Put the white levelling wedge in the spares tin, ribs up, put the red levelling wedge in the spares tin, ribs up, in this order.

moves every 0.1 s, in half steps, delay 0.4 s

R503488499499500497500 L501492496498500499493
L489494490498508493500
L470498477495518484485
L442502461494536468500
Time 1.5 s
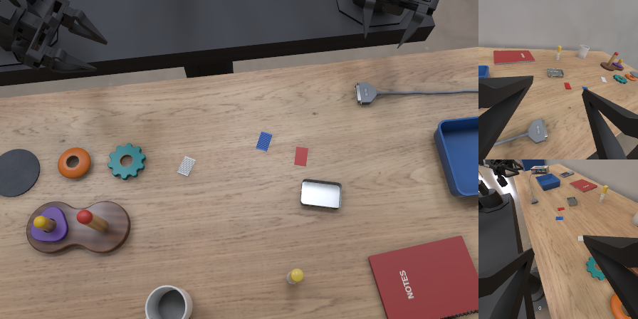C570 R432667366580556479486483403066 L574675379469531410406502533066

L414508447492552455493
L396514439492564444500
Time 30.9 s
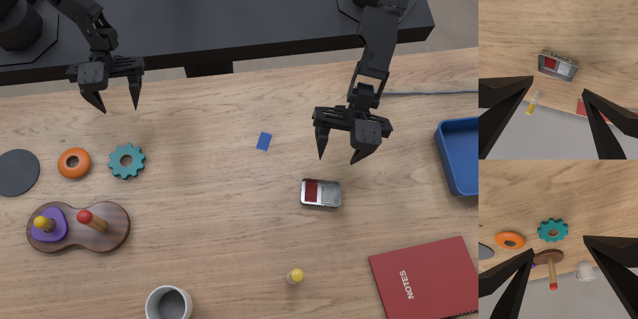C570 R437695351510583446599498516066 L550700323481582445598517491066

hold
hold
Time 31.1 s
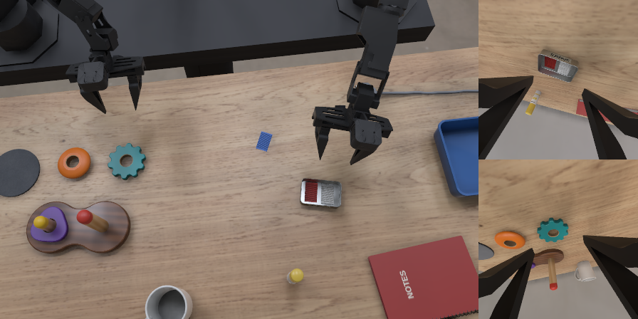C570 R437695351510583446599498516066 L550700323481582445598517491066

done
